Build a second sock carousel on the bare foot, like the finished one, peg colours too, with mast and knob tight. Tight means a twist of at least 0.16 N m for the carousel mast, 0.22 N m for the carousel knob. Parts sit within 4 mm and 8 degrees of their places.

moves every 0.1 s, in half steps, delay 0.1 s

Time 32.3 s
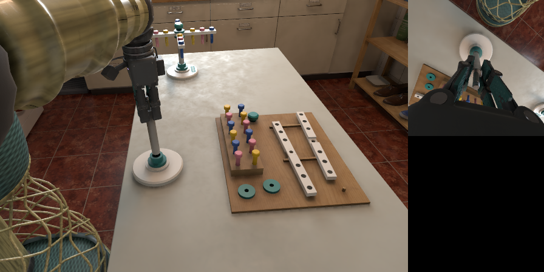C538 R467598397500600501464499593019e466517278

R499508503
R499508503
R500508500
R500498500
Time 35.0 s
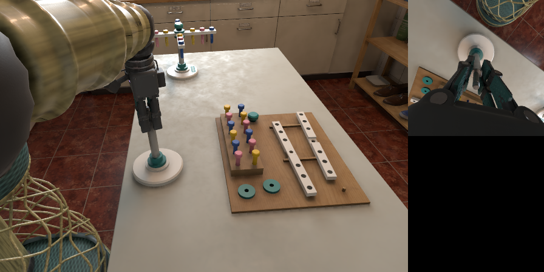C538 R467606396500600501464499593019e467519279

R497498499
hold
hold
hold
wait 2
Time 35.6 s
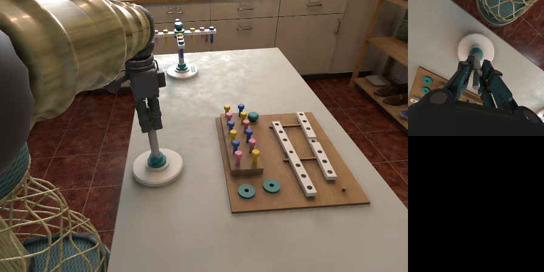C538 R467606396500600501464499593019e467519279

R497498499498530501500
R498498501498564501500e494478510
R498500501500588500500
R498500501500600500500e490470510
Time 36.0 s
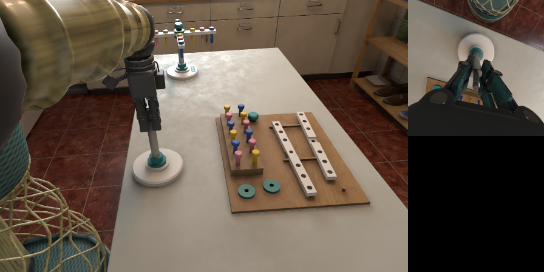C538 R467606396500600500503500600019e466515280

R498500501500606500500
R498500501500606500500e487464514
R499500503500604500500
R499500503500606500500e487464517
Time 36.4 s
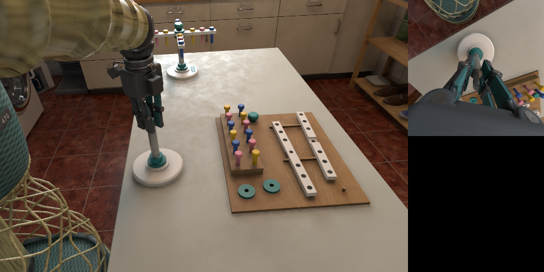C538 R467606396500600500574500567019e463507283

R499500503500608500500
R499500503501606502500e482460517
R499500503500604500500e482460520
R499500503500604500500
